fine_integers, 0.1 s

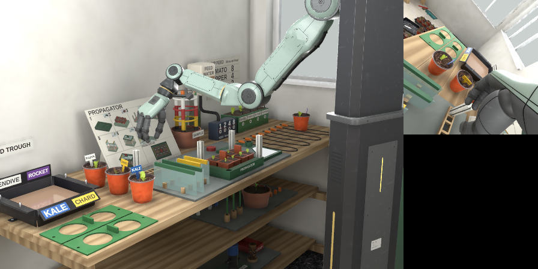R 602 390 181, 18 3 -98, -23 97 -1, 34, tips 19 29 148, 31 83 150, 8 83 150, -13 48 80. Camera -1167 1240 684, 83 -51 -25, -52 -85 -1
60166,39047,18121,-3454,29375,170,3421,1897,2948,14839,3069,8275,15019,843,8285,14964,-1347,4845,7952

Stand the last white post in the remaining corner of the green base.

61195,43210,17013,-4678,28975,507,3438,1903,2957,14840,3067,8209,15019,846,8290,14960,-1349,4843,7962
